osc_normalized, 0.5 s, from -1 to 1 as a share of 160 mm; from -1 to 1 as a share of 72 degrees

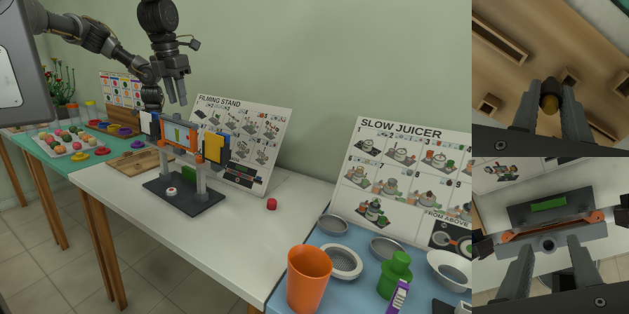R 436 51 311, 19 3 -98, 16 -99 0, 37. L 505 412 60, 0 0 -100, 81 59 0, 22. Base. Camera 109 -587 448, 60 69 -41, 76 -64 2

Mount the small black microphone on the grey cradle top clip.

[0.417, -0.550, -0.078, 0.052, 0.046, -0.356, 0.18, -0.052, -0.290, 0.519, -0.003, -0.004, -0.122, 0.68, 0.000, 0.000, 0.000]
